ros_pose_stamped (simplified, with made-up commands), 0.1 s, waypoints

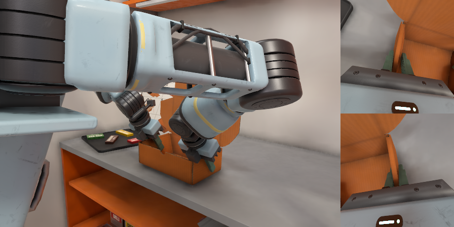R 582 -67 34, 58 6 -82, 7 -100 -2, 9. L 561 152 54, 57 3 -82, 7 -100 1, 21. Base. Camera -49 -559 361, 67 71 -20, 73 -69 -1
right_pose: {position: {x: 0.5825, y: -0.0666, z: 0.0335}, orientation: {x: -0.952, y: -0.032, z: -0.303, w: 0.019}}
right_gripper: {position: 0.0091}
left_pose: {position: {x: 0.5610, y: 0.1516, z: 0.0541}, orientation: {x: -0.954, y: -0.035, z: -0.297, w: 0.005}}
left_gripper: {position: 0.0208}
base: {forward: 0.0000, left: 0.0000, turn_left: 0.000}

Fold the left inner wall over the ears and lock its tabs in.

right_pose: {position: {x: 0.5834, y: -0.0703, z: 0.0319}, orientation: {x: -0.952, y: -0.031, z: -0.305, w: 0.010}}
right_gripper: {position: 0.0005}
left_pose: {position: {x: 0.5612, y: 0.1540, z: 0.0543}, orientation: {x: -0.954, y: -0.037, z: -0.298, w: -0.003}}
left_gripper: {position: 0.0125}
base: {forward: 0.0002, left: -0.0003, turn_left: 0.000}
